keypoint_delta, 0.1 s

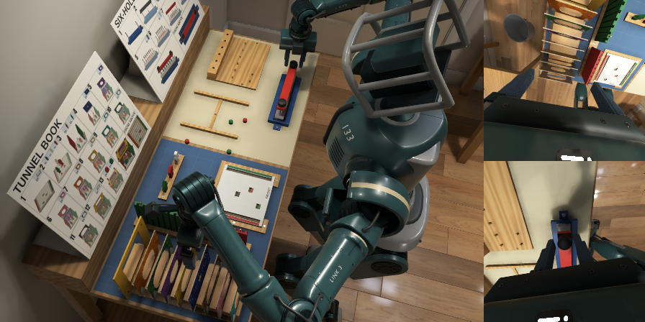R 217 1169 1137, -1 100 -1, 100 1 -10, 37. L -54 984 426, 1 100 0, 26 0 97, 110. Base. Camera 2067, 3 84 54, 100 -4 0

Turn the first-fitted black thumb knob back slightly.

R500500500491500502508500499 L500500500 B500500500
